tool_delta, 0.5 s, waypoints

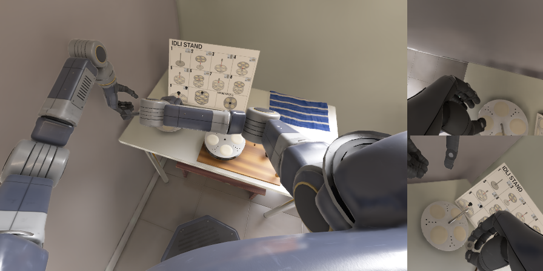R -126 550 434, 13 98 12, -3 -12 99, 10, tips 15 31 125, 21 58 127, 4 54 125, -13 49 121, -28 52 110. L -283 505 482, 52 76 39, 67 -64 37, 26, tips 15 -26 125, 21 -68 125, 4 -67 125, -13 -68 121, -28 -70 109. Base. Camera 710, 0 85 53, 100 0 0

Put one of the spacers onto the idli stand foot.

R502536471505541507490t502507498i500493498m500499500r500501500l500500500 L500500499500500500499t500500500i500500500m500499500r500500501l500500500 B500500500
